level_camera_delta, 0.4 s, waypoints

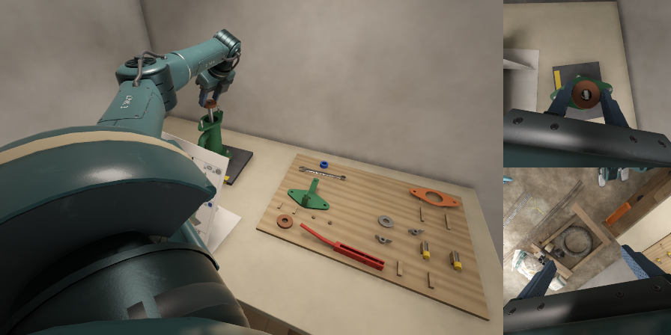R 489 189 -205, 0 100 0, -58 0 81, 110. L -141 351 766, -36 87 34, 68 0 73, 47. Base. Head 54 40. Camera 617, 0 64 76, 100 0 0

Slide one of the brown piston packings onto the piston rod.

L500510500500500500495 E500500
